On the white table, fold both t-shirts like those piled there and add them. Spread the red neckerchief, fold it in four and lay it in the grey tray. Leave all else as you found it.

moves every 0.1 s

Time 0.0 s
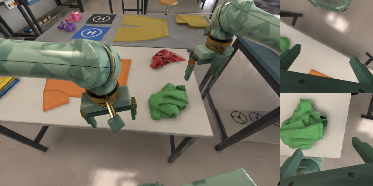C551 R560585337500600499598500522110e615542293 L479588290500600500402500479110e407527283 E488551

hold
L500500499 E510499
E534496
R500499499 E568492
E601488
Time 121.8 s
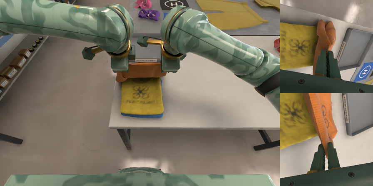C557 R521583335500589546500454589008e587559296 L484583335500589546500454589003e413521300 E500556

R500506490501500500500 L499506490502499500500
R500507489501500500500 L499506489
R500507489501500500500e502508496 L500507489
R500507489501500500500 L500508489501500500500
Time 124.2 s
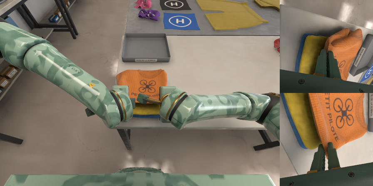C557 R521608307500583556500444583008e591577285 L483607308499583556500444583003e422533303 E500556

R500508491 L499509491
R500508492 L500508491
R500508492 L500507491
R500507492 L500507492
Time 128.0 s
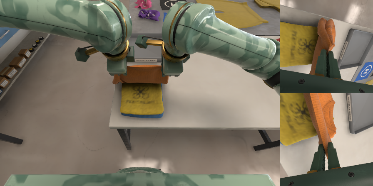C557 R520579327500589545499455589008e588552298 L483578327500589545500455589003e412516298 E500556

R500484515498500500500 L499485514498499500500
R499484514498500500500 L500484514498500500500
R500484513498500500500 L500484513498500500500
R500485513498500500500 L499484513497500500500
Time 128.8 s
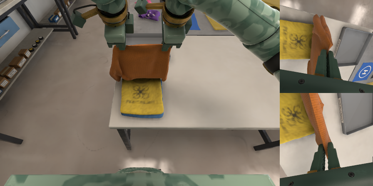C557 R520566340500593537500463593008e583543301 L483565339500593537500463593003e414512297 E500556

R499486511498500500500 L499486511498500500500
R499487510 L499486511498500500500
R499487510498500500500 L499487510498500500500
R499487510e495484502 L500488510498500500500
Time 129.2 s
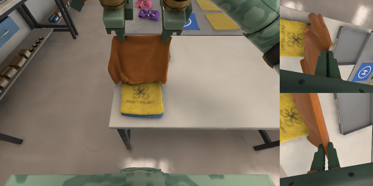C557 R520560345500594534500466594008e581539302 L483560344500594534500466594003e416511298 E500556

R500488510498500500500e496484501 L500488509498499500500
R500489509 L499489509498500500500
R499489508499500500500 L499490508499500500500
R499493504499500500500 L500494504
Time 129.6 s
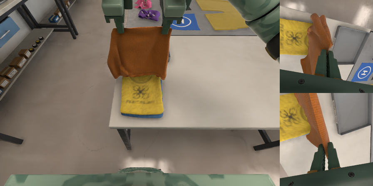C557 R519556349500595532500468595008e578534303 L483556349500595531500469595003e419510298 E500556

R500497501 L500497501
L500498500500500500500
hold
hold
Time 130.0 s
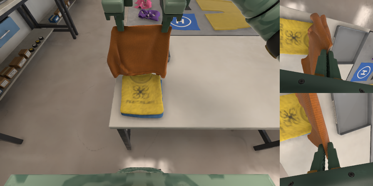C557 R519556349500595531499469595008e578534303 L483555349500595531500469595003e419509298 E500556

L500500499
hold
B501495500
B504486500
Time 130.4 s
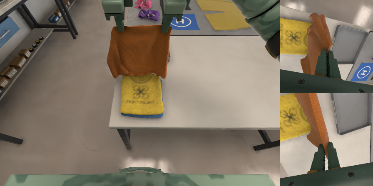C557 R520556349501595531499469595008e579534303 L483555349500595532500468595003e420509298 E500556

B506476500
B508467500
B510458501
B513451501
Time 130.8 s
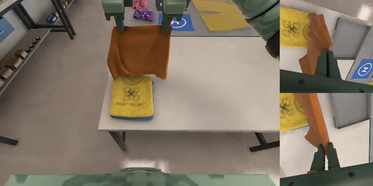C557 R519556349501595531500469595008e578534303 L483555349500595532500468595003e419509298 E500556

B514444501
B515439500
B517434500
B518432501
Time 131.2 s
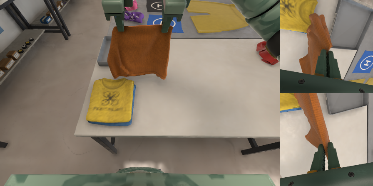C557 R519556349500595531500469595008e578534303 L483555349500595532500468595003e419509298 E500556

B518430501
B517431501
B517433501
B516435500
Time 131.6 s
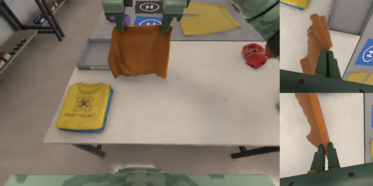C557 R519556349500595531500469595008e578534303 L483555349500595532500468595003e419509298 E500556

B515440500
B514446500
B512453501
B509461501
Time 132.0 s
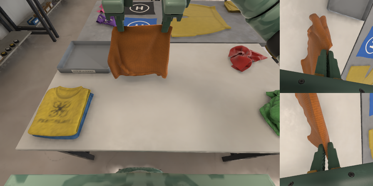C557 R519556349500595531500469595008e580534304 L483555349500595531500469595003e421509298 E500556

B507470500
L498499498 B505479500
B503489500
hold
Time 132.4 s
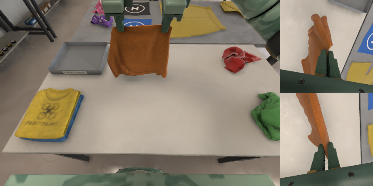C557 R519556349500595531500469595008e577534303 L482555349499595531500469595003e418509298 E500556

hold
hold
hold
hold
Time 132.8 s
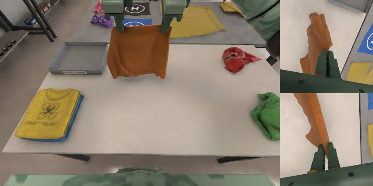C557 R519556349500595531500469595008e578534303 L483555349500595532500468595003e419509298 E500556

hold
hold
hold
hold
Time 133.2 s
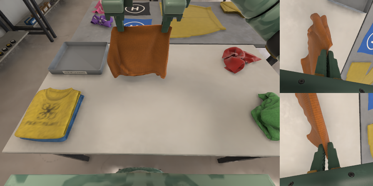C557 R519556349500595531500469595008e578534303 L483555349500595532500468595003e419509298 E500556

hold
hold
hold
hold
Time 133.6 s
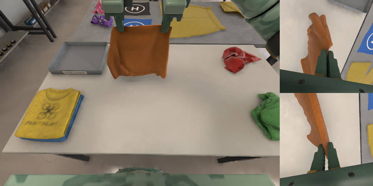C557 R519556349500595531500469595008e578534303 L483555349500595532500468595003e419509298 E500556

hold
hold
hold
hold
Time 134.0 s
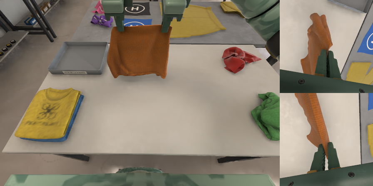C557 R519556349500595531500469595008e578534303 L483555349500595531500468595003e419509298 E500556

hold
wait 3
R499500495499503501500 L499500499499503501500
R498500491498505501500 L498500498498506501500
R498500489497507501500 L498500497497507501500
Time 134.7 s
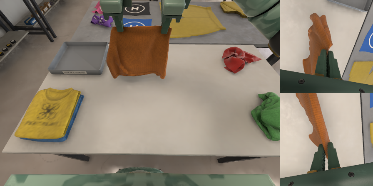C557 R519556347501596530504470595008e578532303 L482555349500595530505470595003e419510298 E500556

R497500488497507502500 L498500497497507501500
R497500488497507502500 L498500498497507502500
R497501488496507502500 L498500498497507502500
R496500488496507502500 L498500497497507502500
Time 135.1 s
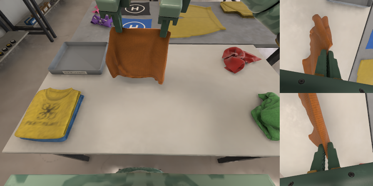C557 R518556342501597525515475596008e579529303 L481555348501597525516475595003e418511298 E500556

R495500487497508502500 L497501497496507502500
R495501486497508502500 L497501496496508502500
R495501486496508502500 L497501497497508502500
R494501487496508502500 L497501497497508502500
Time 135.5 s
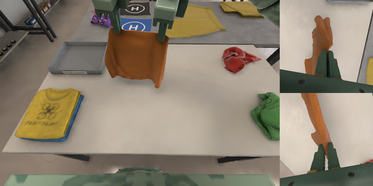C557 R516557337501598520527480594008e579526302 L480556347501598520527480594003e418512299 E500556

R493501486496508502500 L497501497496509502500
R493501485496508502500 L497501496496509502500
R493501486496509502500 L497501496497509502500
R493501486497509502500e498497500 L496501496497509502500
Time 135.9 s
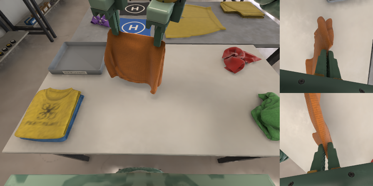C557 R512558332501599515540486591008e578522302 L479557346500599515540486591003e418513299 E500556

R492501485498509502500e498497500 L496501496497509501500
R491501484497509502500e497496500 L496501496498510501500
R491501484497510501500 L496501495498510501500
R490502484498510501500 L496502495498510501500
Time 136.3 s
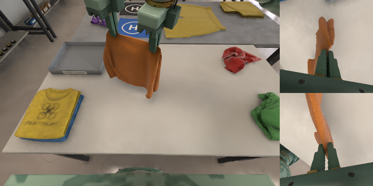C557 R509558325501599511552490585008e577521302 L477557344501599511552490585003e417515299 E500556

R489502483498510501500 L496503495498510501500
R489503483498510501500 L496503494498510501500
R488503482498511501500 L496502493498511501500
R487503482498511501500 L496502493498511501500
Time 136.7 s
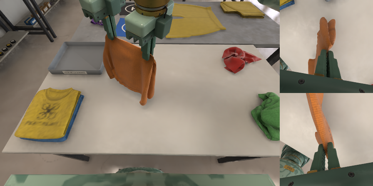C557 R504560319501600509563492577008e574517302 L476559342501600509563493577003e415517299 E500556

R487502483498511501500 L496503493498511501500
R486503483497511501500 L496504493498511502500
R486504483497511502500 L496503493498511502500
R485503484498511502500 L497503494498511501500
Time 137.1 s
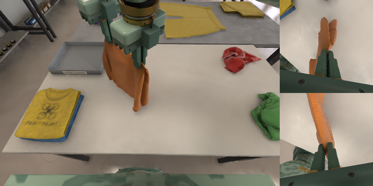C557 R498561311500600505576496565008e570514302 L474560339500600505576497565003e413518299 E500556

R486503485498511501500e487498501 L497503493498511501500
R484503485498511501500 L497504493498512501500
R483503485498511501500 L496503493499512500500
R482503485499511500500 L496503493499512500500
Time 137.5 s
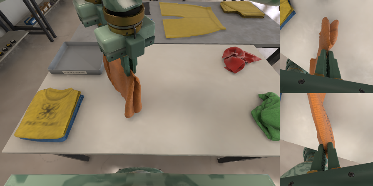C557 R491563305500600503586499552008e564512302 L472562336500600503586498551003e411521299 E500556

R481503485499512500500 L496503493499512500500
R480504486499512501500 L496504493499512500500
R480504486499512501500 L496504493500511500500
R481504487500512501500 L497504493500511501500
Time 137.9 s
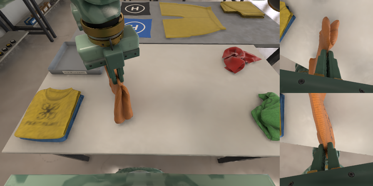C557 R483565299500600501593499536008e556509301 L471564334500600502593499536003e409523298 E500556

R482504487500512501500 L498504492499512501500
R485505488499511501500 L498505492499512500500
R487506489499511500500 L499506493499512500500
R492504493499507500500 L499504496
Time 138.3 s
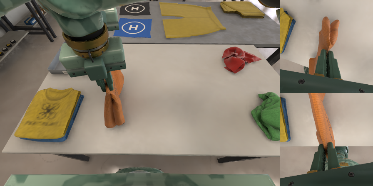C557 R476567295501600501598499520007e549507299 L470566331500600501598500519003e407526298 E500556

L500501498
L501499499500501500500
hold
hold
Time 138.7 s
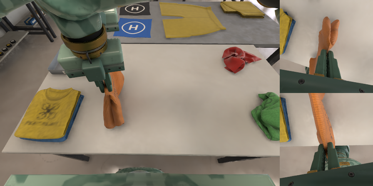C557 R476567295500600500598500520007e548507299 L470566331500600500598500518003e407526298 E500556

hold
R497504496500505501500 L501504497500504500500
R495509493500510501500e496504501 L503510494500509501500
R495516491500511502500 L505517493500510502500
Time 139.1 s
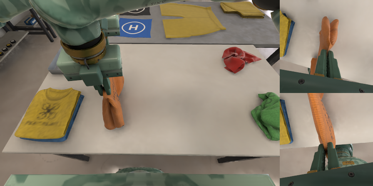C557 R475570293499600500599501511007e547508300 L471569330499600500599501510003e407529298 E500556

R496522492500510502500 L508520494500510502500
R499523494500508503500 L511522495500508502500
R502520495500506503500 L513520497500506502500
R508518497 L515518498500503503500
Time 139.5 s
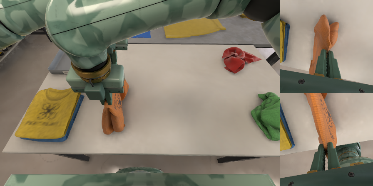C557 R475579291496600500600504500007e548513301 L476578328496600500600504500003e411534300 E500556

R514516498500501502500 L516515499
R519514500500500503500 L518514500500500502500
R521514500 L519514500500500502500
R521514500499500502500 L519515500500500502500
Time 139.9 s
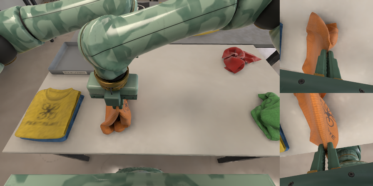C557 R483586291493600500600507500007e555517303 L483585328492600500600508500003e419537303 E500556

R520514500499500502500 L518514500501500502500
R518514500e521515503 L517514500
R517514500500500501500 L516514500500500501500
R516514500500500501500 L516515499500500502500
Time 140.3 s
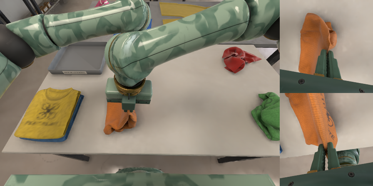C557 R489591291490600500600510500007e564522304 L489590328491600500600509500003e426541304 E500556

R516514499500500501500 L516514499
R516514499500500501500 L516514499501501501500
R515514499500501502500 L515514500500501501500
R515514500 L515514500500500501500
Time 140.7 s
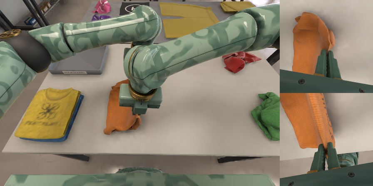C557 R497598291488599500599512499007e572527304 L497597328488599500599512500003e434544305 E500556

R516514500500500501500 L516514499500500501500
R515514499500500501500 L516514499501500502500
R515513499500500502500 L515513500
R515513500 L514513499500500501500
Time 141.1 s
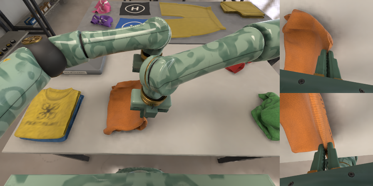C557 R503604291486599500599514500007e580533303 L503603328486599500599514500003e442548304 E500556

R514513500501500501500 L514513499500500501500
R513513499501500501500 L514513499
R514513499500500501500 L514513500501500501500
R514512500500500501500 L513512500
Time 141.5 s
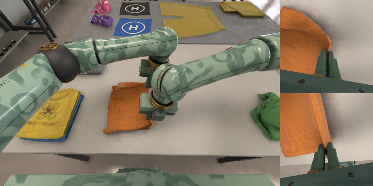C557 R509610291484599500599516500007e587537301 L509609328484599500599516500003e449551303 E500556

R513512500500500501500 L513512500500501501500
R512512500500500501500 L512512499500501501500
R512512499500500501500 L512512499500500501500
R512512499500500501500 L512511499501500501500
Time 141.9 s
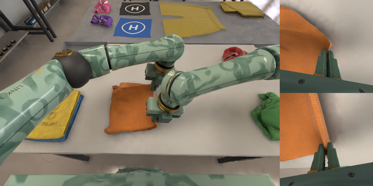C557 R514614291483599500599517500007e593542298 L514613328483599500599517500003e456554301 E500556

R512511500500500501500 L512511499501500501500
R512511500500500501500 L512511500
R512510499 L512511500500500501500
R512510499500500501500 L512510499
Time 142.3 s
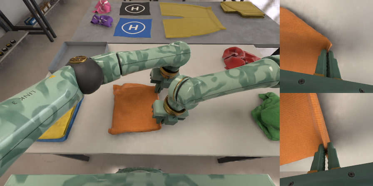C557 R519620291481598500598519500007e599546294 L519619328481598500598519500003e464557298 E500556

R512509500 L512509499
R512508500 L512508500
R511507500 L511507499
R508505499 L507504499
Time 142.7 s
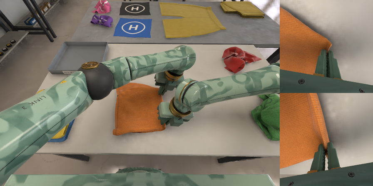C557 R524623291481598500598519500007e604548290 L524622328481598500598519500003e471558295 E500556

hold
hold
hold
R500499500
R500499500500500500515 L501500500500500500519
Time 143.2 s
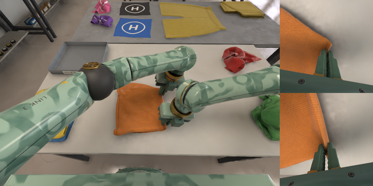C557 R524623291481598500598519500007e604548290 L524622328481598500598519500003e471558294 E500556

hold
hold
hold
hold
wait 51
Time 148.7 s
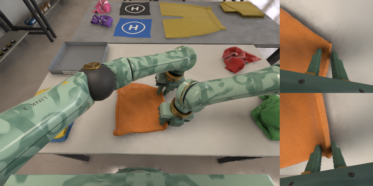C557 R524623291481598500598519500022e604548290 L525622328481598500598519500022e472558294 E500556

R501492499500501499503 L501491500500500499503
R502483499500501497505 L502483499500500498505
R502480499501500496500 L502479499500500497500
R501481499500500496500 L501481499500500497500
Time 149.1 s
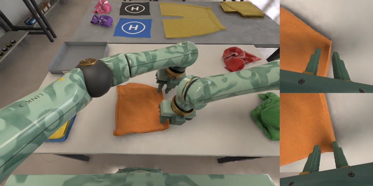C557 R525618291484599501599516499027e604544291 L525617328484599500599516500027e470556296 E500556

R499484499500500497500 L499483500500500497500
R496486499500500496500 L497486500500500497500
R490488498500500496500 L491487501500500496500
R484488498500500496500 L484488501500500496500
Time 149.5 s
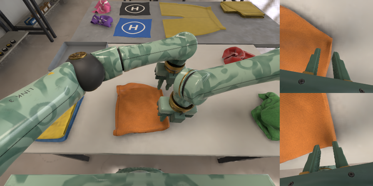C557 R524612291489599501599511499027e599538295 L524611328488599500599512500027e464554299 E500556

R477489497500500496500 L477489502500500496500
R473490496500500496500e463490517 L474490503499500496500
R470491496500500496500e460492515 L471491503499500496500
R469493496500500496500 L469493503500500496500
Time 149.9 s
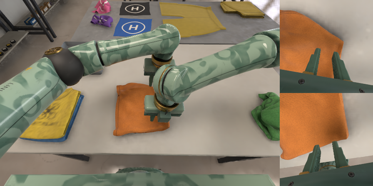C557 R513608289495600501600505499027e584534301 L513607329495600500600505500027e449553302 E500556

R469495495500500496500 L469495502500500496500
R471497495500500496500 L470497502499500496500
R473498497 L473498502
R475500497 L475500502
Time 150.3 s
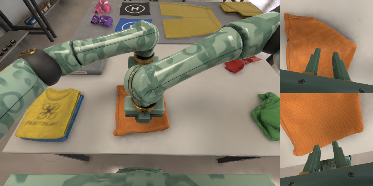C557 R501607288501600501600499499027e568531305 L501606331500600500600500500027e434555303 E500556

R476501497 L476501502
R476501497 L476501502
R476501497 L476501501
R478502497 L477502501
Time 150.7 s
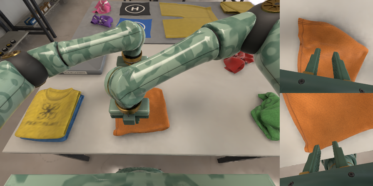C557 R491607287500600500600500499027e557531305 L492606331500600500600500500027e425555301 E500556

R479503497e480508499 L479504501
R480504498 L480504501
R481505498 L481505501
R483505498 L483504501
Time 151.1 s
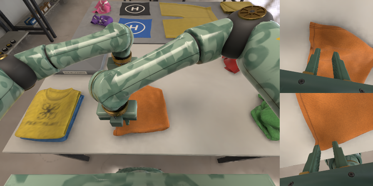C557 R482609286500600500600500499027e548534305 L482608332500600500600500500027e418557299 E500556

R489503498 L490503500
L496501500
hold
R501499500
